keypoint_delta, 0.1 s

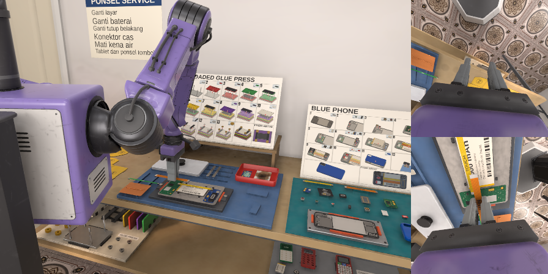R -106 460 941, -1 100 0, -31 0 -95, 13. L -452 386 853, 0 100 0, -100 0 2, 40. Camera 527, 0 32 95, 100 -1 0

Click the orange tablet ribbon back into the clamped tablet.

R544503462497500487505500511 L500500500500500499500500499
